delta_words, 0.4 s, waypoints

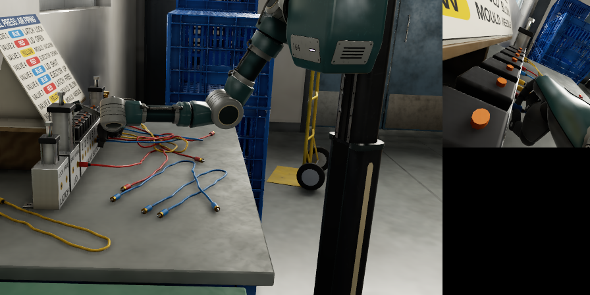R -352 451 1524, -29 90 32, 0 -34 94, 0, tips 16 36 106, 18 58 109, 7 45 62, -10 43 56, -22 42 51. Base. Camera 492, 1 28 96, 100 -5 0

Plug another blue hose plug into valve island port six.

R left 1 up 1 near 2 tipaway 0 open 1t505525481i507473479m500500500r500500499l501500500 B500500500
